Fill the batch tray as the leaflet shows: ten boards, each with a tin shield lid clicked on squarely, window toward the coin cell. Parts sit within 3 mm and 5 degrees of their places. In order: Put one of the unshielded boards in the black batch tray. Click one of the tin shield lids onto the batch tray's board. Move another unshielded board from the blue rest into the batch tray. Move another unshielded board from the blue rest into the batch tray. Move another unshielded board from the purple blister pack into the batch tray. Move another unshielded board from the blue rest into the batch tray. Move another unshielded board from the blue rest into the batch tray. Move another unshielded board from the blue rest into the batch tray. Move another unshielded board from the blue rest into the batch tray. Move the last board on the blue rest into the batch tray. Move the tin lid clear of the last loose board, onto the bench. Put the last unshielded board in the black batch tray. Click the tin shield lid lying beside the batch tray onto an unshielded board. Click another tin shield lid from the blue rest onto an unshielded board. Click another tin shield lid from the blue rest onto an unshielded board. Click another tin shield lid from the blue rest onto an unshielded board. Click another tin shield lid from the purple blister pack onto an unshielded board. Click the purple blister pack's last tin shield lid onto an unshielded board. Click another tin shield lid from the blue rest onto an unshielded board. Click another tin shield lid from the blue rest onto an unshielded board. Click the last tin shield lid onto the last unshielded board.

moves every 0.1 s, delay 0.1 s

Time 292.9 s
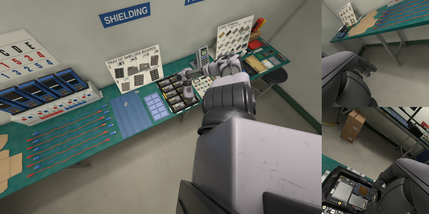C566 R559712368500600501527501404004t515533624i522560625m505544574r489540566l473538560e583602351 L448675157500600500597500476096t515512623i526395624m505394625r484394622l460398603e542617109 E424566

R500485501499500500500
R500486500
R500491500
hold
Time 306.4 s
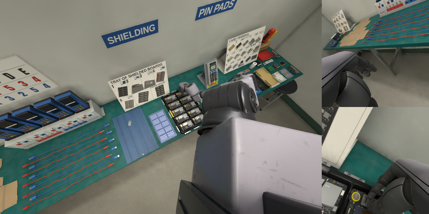C566 R546720387499600501475499597000t515539624i521554626m505545565r488542558l472539552e601614330 L448677157500600500597500476096t515512623i526395624m505394625r484394622l460398603e542619109 E424566

R501505498
R502507498
R503510497499501500500
R504512496
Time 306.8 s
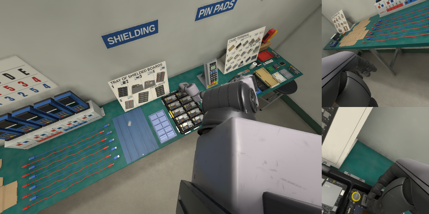C566 R546720387498600501475499597000t514539624i521553626m505545565r488542558l472539552e601615330 L448677157500600500597500476096t515512623i526395624m505394625r484394622l460398603e542619109 E424566

R505514495
hold
hold
R505513495
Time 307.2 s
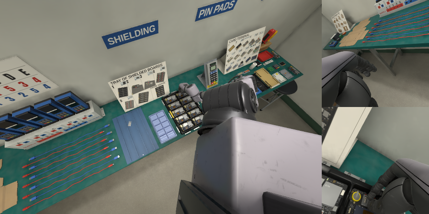C566 R546721386498600501475499597000t514538624i521553626m505545565r488542558l472539552e601615329 L448677157500600500597500476096t515512623i526395624m505394625r484394622l460398603e542619109 E424566

R505512495i500494497
R503508497t502505498i500497498m500499502r500500501l500500501
R502502498t501499499i500503499m500499505r500499505l500499504
R501496499t501495500i501506500m500500506r500499505l501498506
R501490501t501493501i501506501m500500506r500499506l500499506
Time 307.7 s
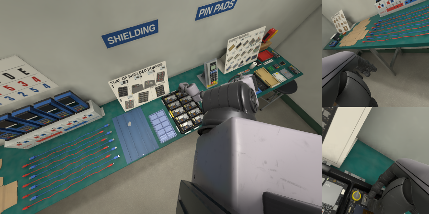C566 R547720386498600500475499597000t515538624i521556625m505544569r489541562l473538556e601614330 L448676157500600500597500476096t515512623i526395624m505394625r484394622l460398603e542619109 E424566

R505485503t500495501i500504501m500500505r500499504
R509485504
R507492502
hold
